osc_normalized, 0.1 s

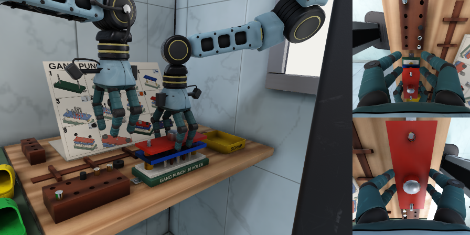R 350 -113 86, 0 0 -100, -100 -9 0, 61, tips 19 -38 130, 19 40 131, -19 39 131, -19 -38 131. L 336 45 149, 0 0 -100, 100 9 0, 37, tips 19 26 131, 19 -27 131, -19 -26 131, -19 26 131. Base. Camera -121 232 295, 77 -58 -25, -59 -80 3

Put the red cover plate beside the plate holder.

[0.000, 0.000, 0.037, 0.000, 0.000, 0.000, 0.18, 0.000, -0.007, 0.003, 0.000, 0.010, 0.006, 0.000, 0.007, 0.006, 0.000, -0.007, 0.006, 0.000, 0.000, 0.000, 0.000, 0.000, 0.000, 0.33, 0.000, 0.000, 0.000, 0.000, 0.000, 0.000, 0.000, 0.000, 0.000, 0.000, 0.000, 0.000, 0.000, 0.000, 0.000]
